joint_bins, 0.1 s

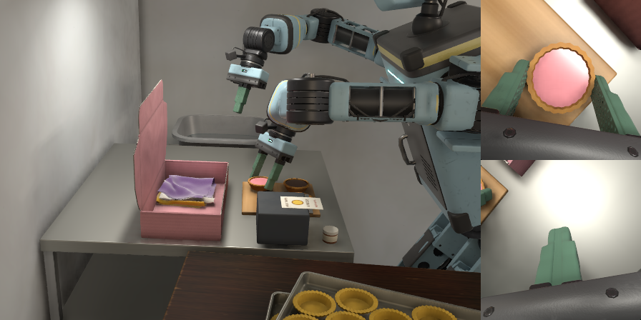R joints 131 49 -106 104 101 -60 -2, 546 -186 174, 25 34 -91, 82 -57 1, 0. L joints 114 6 -107 99 69 -88 128, 474 8 33, 34 22 -91, 53 -85 0, 64. Torso joints 433. Base. Camera 509 1333 580, 2 -94 -35, -100 -3 3

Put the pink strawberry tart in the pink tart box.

128 128 128 128 128 128 128 0 129 128 129 128 129 127 128 148 128 128 128 128
